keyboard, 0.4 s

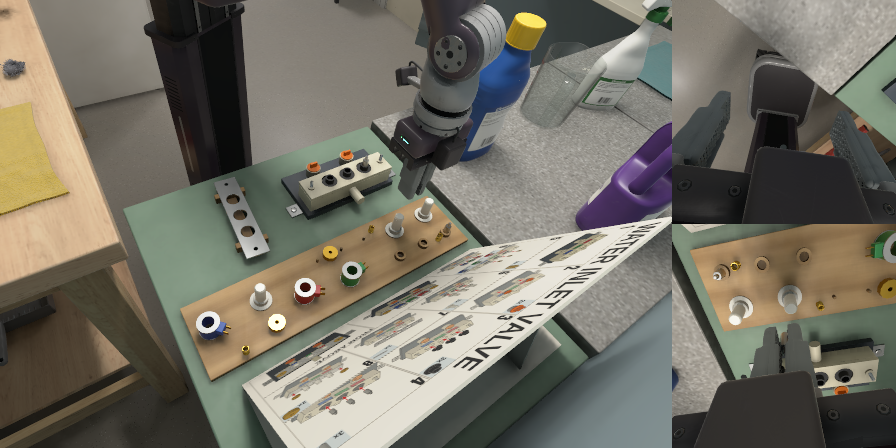R 163 425 406, 1 100 -1, -84 0 -54, 9. L 227 350 748, 0 100 0, -49 0 -87, 94. Base. Camera 536, 9 79 60, 99 -11 0

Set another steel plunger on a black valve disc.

R> a65 f2 w56 x9
